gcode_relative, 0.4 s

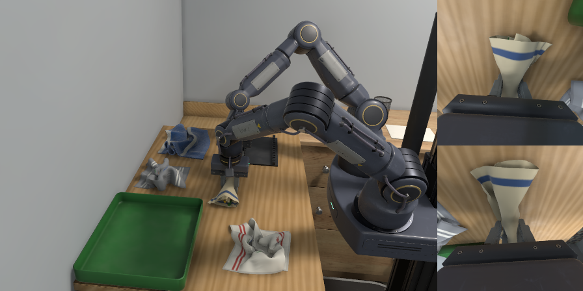R 500 -13 50, 0 42 -91, -100 1 0, 38. L 500 52 16, 0 -21 -98, 100 -1 0, 28. Base. Camera 418 1105 706, 10 -88 -46, -99 -13 2

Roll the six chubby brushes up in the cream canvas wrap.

T1 G91 G1 X-0.3 Y0.3 Z0.0 A0.0 B0.0 C0.0 S34.9
T2 G91 G1 X0.0 Y0.0 Z0.0 A0.0 B0.0 C0.0 S25.0
